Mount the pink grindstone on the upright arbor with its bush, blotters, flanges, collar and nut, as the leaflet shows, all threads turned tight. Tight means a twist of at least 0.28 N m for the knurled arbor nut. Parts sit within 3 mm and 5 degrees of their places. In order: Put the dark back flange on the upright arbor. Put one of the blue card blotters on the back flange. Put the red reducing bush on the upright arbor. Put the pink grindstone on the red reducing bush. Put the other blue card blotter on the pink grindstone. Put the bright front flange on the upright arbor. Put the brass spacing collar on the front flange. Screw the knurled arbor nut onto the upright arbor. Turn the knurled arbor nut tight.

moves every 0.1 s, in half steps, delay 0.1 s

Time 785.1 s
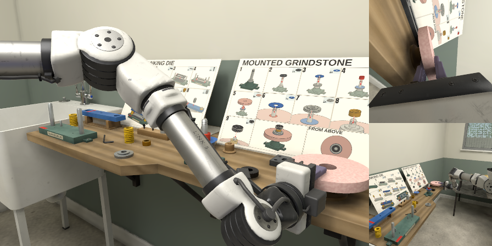C513 R569557375575500567501400500020e470498379

R500498500499500498490
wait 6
R499478498
R499456498
R500428500e493446510
R495414504
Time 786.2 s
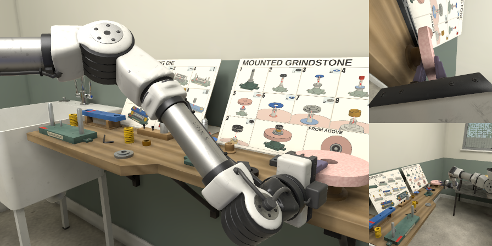C513 R569554375575502567501400501020e470495380

R478412515503496496500
R453422533504492498500
R428446553504488498500
R411466565503486496500
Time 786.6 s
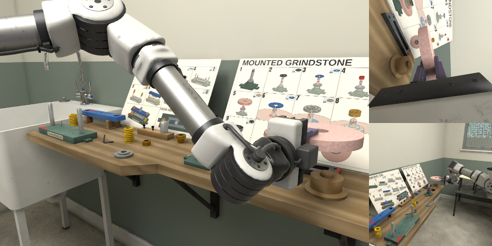C513 R563537379572502569502400501020e466482385

R404482569503484496500
R402484570503484496500
R402484570503484496500e459466545
R401486572504484498500e458466542
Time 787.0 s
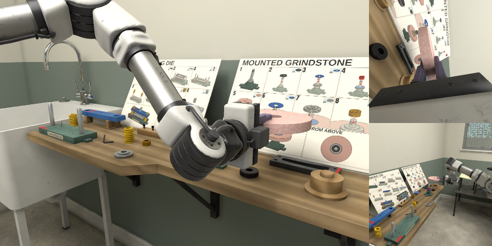C513 R544534392565502576501400501020e458474396

R403488572504484498500
R401490572504486498500
R402494570503486496500
R408496567503488496500
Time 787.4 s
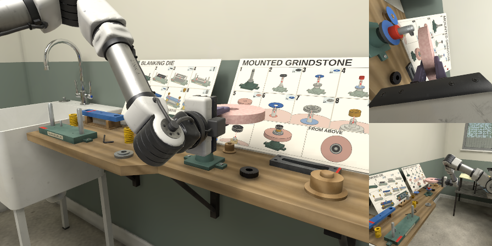C513 R524532406557502582501400501020e449467405

R429504551504490498500
R454508534504494498500
R478508515
hold
